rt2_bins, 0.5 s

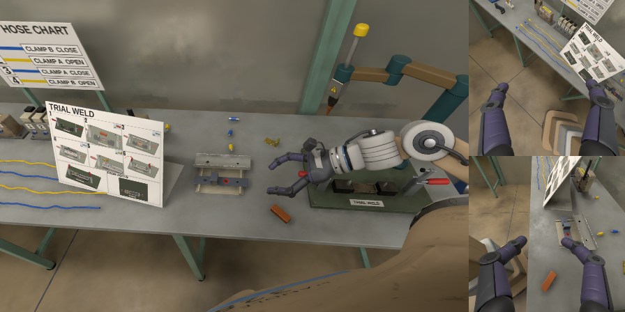R 322 -279 1087, 50 64 -58, 79 -61 0, 57, tips 0 -42 146, 0 32 147. L 325 444 1352, 68 1 -73, 20 -96 17, 126, tips 0 75 146, 0 -74 147. Base. Head -28 50. Camera 80 -36 1558, 57 -30 -77, -47 -88 0

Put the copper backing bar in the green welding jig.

0 99 97 41 81 166 33 191 128 140 126 128 116 125 128 128 128 128 128 128 0 128 128 128 128 128 128 128 128 128 128 128
